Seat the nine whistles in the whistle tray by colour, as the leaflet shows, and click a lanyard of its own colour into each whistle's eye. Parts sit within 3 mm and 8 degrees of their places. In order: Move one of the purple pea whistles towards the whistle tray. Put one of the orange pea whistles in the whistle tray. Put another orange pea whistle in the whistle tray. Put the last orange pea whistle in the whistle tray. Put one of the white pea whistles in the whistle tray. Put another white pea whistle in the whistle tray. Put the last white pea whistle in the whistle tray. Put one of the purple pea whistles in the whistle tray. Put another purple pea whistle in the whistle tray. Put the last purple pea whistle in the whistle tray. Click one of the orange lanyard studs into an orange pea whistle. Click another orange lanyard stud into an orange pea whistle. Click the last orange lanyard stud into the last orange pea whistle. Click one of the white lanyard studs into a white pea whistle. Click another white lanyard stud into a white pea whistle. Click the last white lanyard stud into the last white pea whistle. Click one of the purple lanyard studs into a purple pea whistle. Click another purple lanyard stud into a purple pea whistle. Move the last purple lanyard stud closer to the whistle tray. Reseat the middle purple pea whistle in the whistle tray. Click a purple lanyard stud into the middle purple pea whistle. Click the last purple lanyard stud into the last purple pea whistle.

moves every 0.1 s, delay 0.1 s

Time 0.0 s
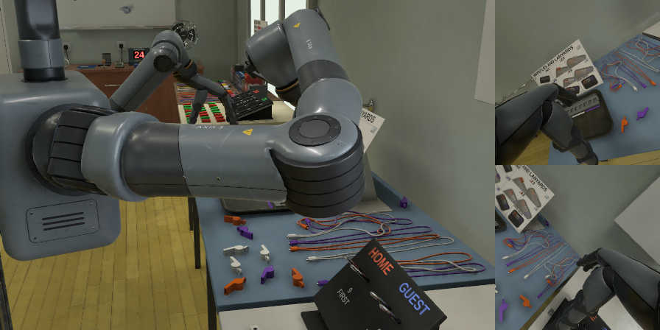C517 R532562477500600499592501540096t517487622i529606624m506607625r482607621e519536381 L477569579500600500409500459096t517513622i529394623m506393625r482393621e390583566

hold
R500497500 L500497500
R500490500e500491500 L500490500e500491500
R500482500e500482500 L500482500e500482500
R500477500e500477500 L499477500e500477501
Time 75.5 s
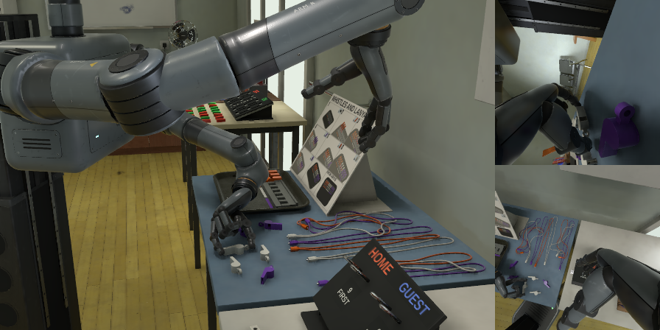C517 R537539456442574534579562500096t517487622i529606623m506607625r482607621e467522414 L494629522531565431586511549039t517491623i527415625m506456572r487460563e441574624

L508473507505490503500
L514474521509482506500
L520479534512475509500
L522487538512471511500
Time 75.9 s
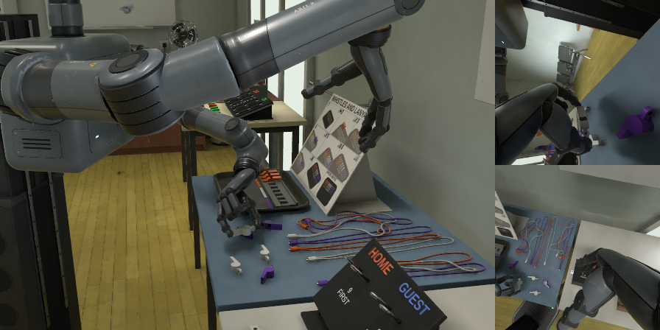C517 R537539456442574534579562500096t517487622i529606623m506607625r482607621e467522414 L500618530539574446574510567039t517491623i527415625m506456572r487460563e440566630

L521494537510470512500
L520497536509470514500
L518498534508470515500
L515499532506470516500
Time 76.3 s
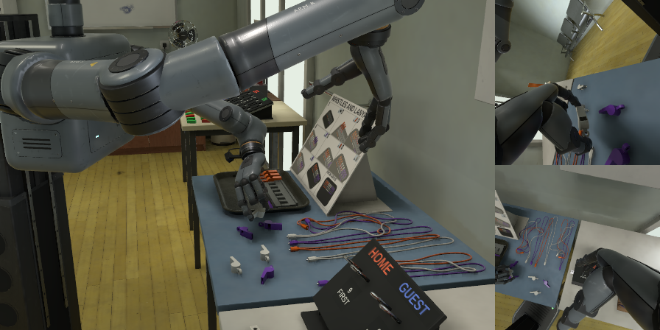C517 R537539456442574534579562500096t517487622i529606623m506607625r482607621e467522414 L509616547540588476535509593039t517491623i527415625m506456572r487460563e437553637

L511499532504470517500
L509499531502470517500
L508499530500470516500
L507500531498470516500
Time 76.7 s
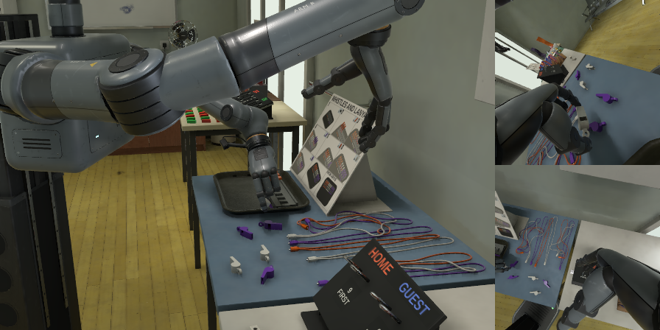C517 R537539456442574534579562500096t517487622i529606623m506607625r482607621e467522414 L513616562523597495488508599039t517491623i527415625m506456572r487460563e435544639

L507500532496470516500
L507500532494470516500
L507500532493470515500
L507500533491470514500
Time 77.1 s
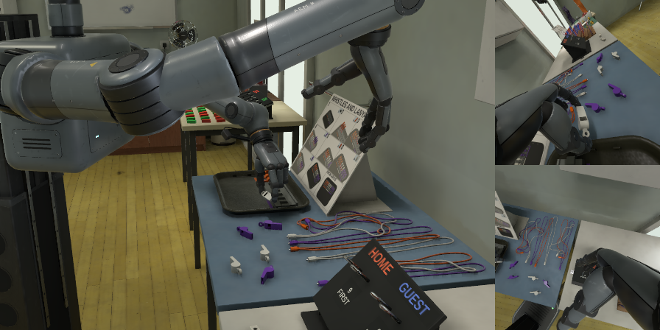C517 R537539456442574534579562500096t517487622i529606623m506607625r482607621e467522414 L515616576501600492444507582039t517491623i527415625m506456572r487460563e430540640

L507500533489471512500e484498501
L506501534488471511500e483501500
L506501536487470510500
L506501537486470508500
